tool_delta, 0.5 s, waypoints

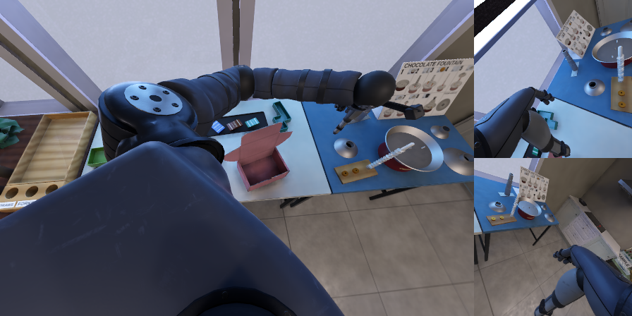R 525 383 -222, 0 100 0, 81 0 59, 96, tips 15 -12 123, 21 106 124, 4 106 125, -13 107 122, -28 104 102. L 351 445 360, 1 100 0, -52 0 -85, 91, tips 15 6 124, 24 -100 126, 6 -100 125, -10 -40 66, -22 -39 59. Base. Head 54 64. Camera 806, 0 90 44, 100 0 0

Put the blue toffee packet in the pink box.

R500500500 L333472582500499452499t500500500i500500500m500500500r500500501l500500500 B500500500
